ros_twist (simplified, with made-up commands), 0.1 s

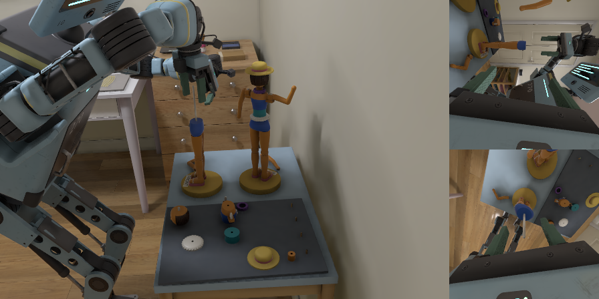R 445 12 318, 1 1 -100, 66 -75 0, 67. L 442 271 243, -12 -99 -6, -22 -4 97, 110. Base. Camera 595 -1066 741, -6 87 -49, 100 4 -5

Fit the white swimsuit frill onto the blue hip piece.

right_twist: {linear: {x: 0.003, y: -0.070, z: 0.076}, angular: {x: 0.00, y: 0.09, z: -0.19}}
right_gripper: {position: 0.067}
left_twist: {linear: {x: 0.000, y: 0.000, z: 0.000}, angular: {x: 0.00, y: 0.00, z: 0.00}}
left_gripper: {position: 0.110}
cmd_vel: {linear: {x: 0.000, y: 0.000}, angular: {z: 0.00}}
